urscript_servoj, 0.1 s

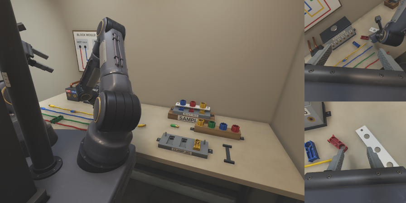R joints -36 62 9 106 -99 60 -40, 477 36 82, 69 -22 -69, -29 -96 1, 54. L joints -1 -41 -11 134 14 41 100, 312 240 368, 74 -37 -56, -63 -69 -37, 110. Torso joints 558. Base. Camera -327 -375 491, 91 17 -38, 19 -98 2
servoj([-0.6287, 1.0903, 0.1579, 1.8509, -1.7324, 1.0457, -0.6989]) # right
rq_move(131) # right
servoj([-0.0179, -0.7165, -0.1976, 2.3434, 0.2517, 0.7165, 1.7449]) # left
rq_move(0) # left
set_torso([0.558])
set_base([0.000, 0.000, 0.0000])

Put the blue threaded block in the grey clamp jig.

servoj([-0.6618, 1.1481, 0.1660, 1.7376, -1.7840, 0.9833, -0.8123]) # right
servoj([-0.0186, -0.7164, -0.1985, 2.3435, 0.2520, 0.7165, 1.7442]) # left
